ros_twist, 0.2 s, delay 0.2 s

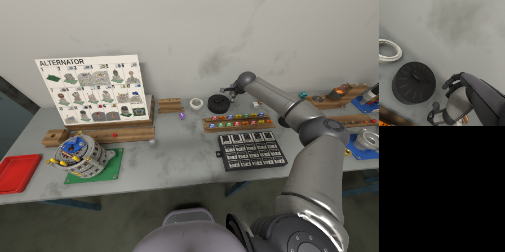R 644 -280 108, -1 0 -100, 98 -21 -1, 21, tips 14 16 90, 14 63 91, 5 36 62, -9 34 55. Base. Head -6 54. Camera 124 -10 615, 58 -6 -81, -10 -100 0

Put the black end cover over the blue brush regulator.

twist: {linear: {x: 0.047, y: 0.030, z: -0.043}, angular: {x: 0.00, y: 0.00, z: 0.17}}
gripper: {position: 0.021}
thumb: {thumb_x: 0.000, thumb_y: 0.000, thumb_z: 0.000}
index: {index_x: 0.000, index_y: 0.000, index_z: 0.000}
middle: {middle_x: 0.000, middle_y: 0.000, middle_z: 0.000}
ring: {ring_x: 0.000, ring_y: 0.000, ring_z: 0.000}
cmd_vel: {linear: {x: 0.000, y: 0.000}, angular: {z: 0.00}}
head: {pan: 0.00, tilt: 0.00}
